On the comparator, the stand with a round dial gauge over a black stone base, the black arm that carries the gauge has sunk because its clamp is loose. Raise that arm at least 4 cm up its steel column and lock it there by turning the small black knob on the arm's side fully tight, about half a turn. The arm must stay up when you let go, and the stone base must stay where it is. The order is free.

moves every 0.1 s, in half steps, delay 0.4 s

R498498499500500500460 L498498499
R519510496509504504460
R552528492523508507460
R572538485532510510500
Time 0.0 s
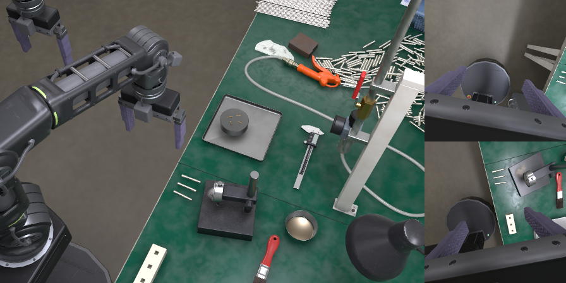C556 R473729406500600500593500462110e416654344 L401732468500600500593500462110e335658416

R576540480534512511460
R573540477535512509460
R568540473536512507463
R565542470535514505500
R562544468535514505500
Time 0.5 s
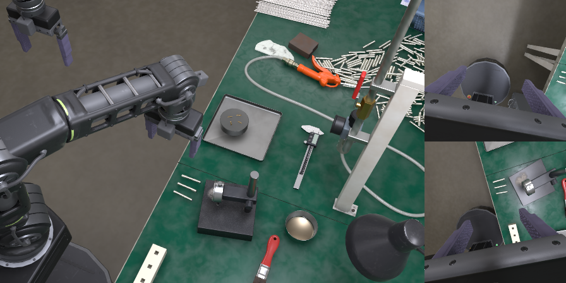C556 R485735404493598518590514458088e420655344 L401732468500600500593500462110e335658416

R559546465535514505500
R556548466536514501500
R551550464537514499500
R544552464535514499500
R542556465535514499500
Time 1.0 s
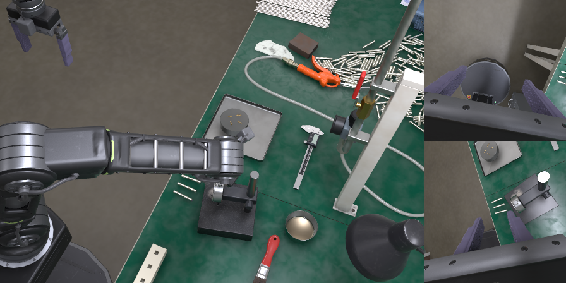C556 R504748396490586550582535456046e432658346 L401732468500600500593500462110e335658416

R536556467535514499500 L496500499
R534556468535514499500e575564484
R529556469536514497500e569572467
R524560471536514497500e560580450
R520560476536514497500e547586428
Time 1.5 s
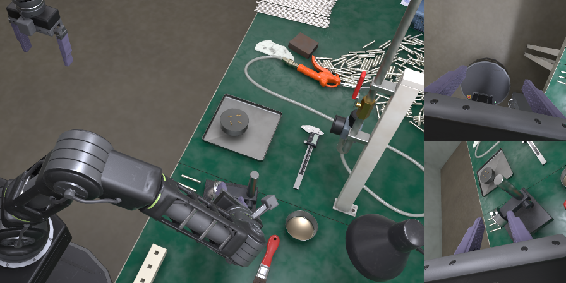C556 R518763387497565576577550460046e451667349 L401732468500600500593500462110e335658416

R519560479536514497500e534596408
R519562479536514497500e520608400
R513546484527510498500e508588426
R505516493e500538468
hold
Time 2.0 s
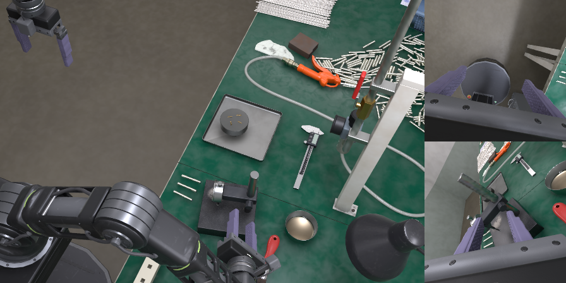C556 R526780379509536593573561470046e468688338 L401732468500600500593500462110e334658416

hold
hold
hold
hold
R496496500
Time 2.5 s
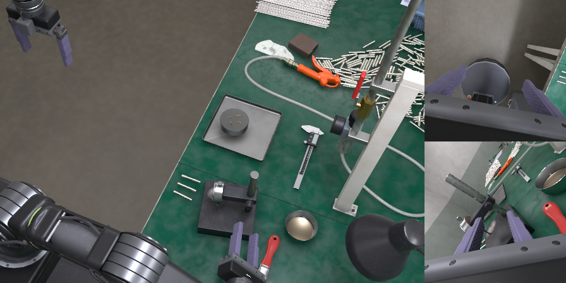C556 R528788377515521597573564475046e471705323 L401732468500600500593500462110e334658416

hold
hold
R498498506503500499500
R501498526509500499500e500516489
R503496546513500499500e500530478
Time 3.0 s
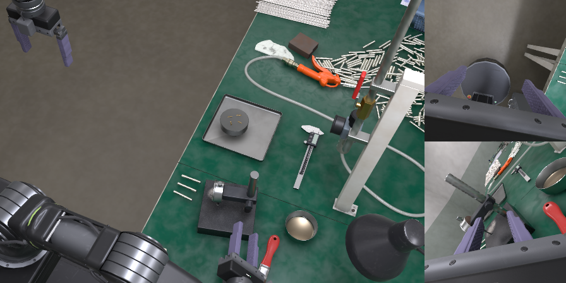C556 R528788377515521597572564475046e471704323 L401732468500600500593500462110e334658416

R506496550517500496500e502540479
R505494547519500496490e502546479
R504494545518500498500e501546481
R504492538516500498485e502542488
R502494527510500497500e499526491
